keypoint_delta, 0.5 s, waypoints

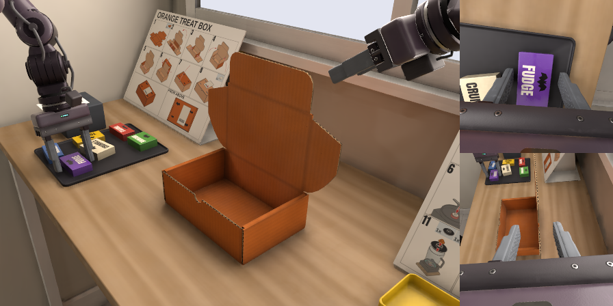R 169 166 562, -52 58 63, 77 -1 64, 46. L -348 449 809, 16 97 -18, -75 0 -66, 64. Base. Camera 471, 0 47 88, 100 0 0

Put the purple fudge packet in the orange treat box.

R499500499 L500500500531500528468500472 B500500500
